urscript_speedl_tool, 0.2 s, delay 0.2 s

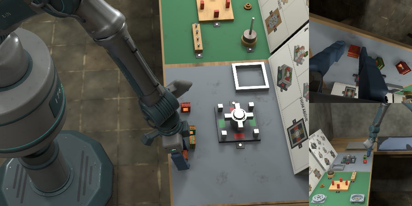R 37 1159 602, 24 97 1, -4 0 100, 41. Base. Camera 1184, -3 83 55, 100 4 0

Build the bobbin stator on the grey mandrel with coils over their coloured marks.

speedl(in_tool([0.000, 0.000, 0.000, 0.01, 0.02, 0.00]), a=5)
rq_move(138)
set_base([0.000, 0.000, 0.00])
